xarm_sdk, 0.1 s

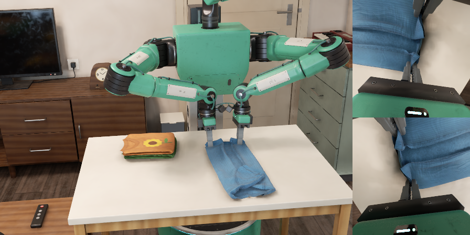R 366 -54 796, 14 6 -99, 99 -2 14, 5. L 364 71 796, 13 -8 -99, -99 0 -13, 5. Base. Camera 1918 -319 1586, -92 8 -39, 10 99 -3
right.set_servo_cartesian([365.6, -53.8, 795.7, 171.9, -3.6, 89.4])
right.set_gripper_position(38)
left.set_servo_cartesian([363.6, 70.7, 795.9, -172.5, -4.3, -90.6])
left.set_gripper_position(38)
base.move(0.0, 0.0, 0.0)

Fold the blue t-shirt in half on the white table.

right.set_servo_cartesian([368.6, -53.6, 794.1, 172.0, -3.6, 89.4])
right.set_gripper_position(46)
left.set_servo_cartesian([365.7, 71.4, 794.3, -172.5, -4.2, -90.5])
left.set_gripper_position(43)
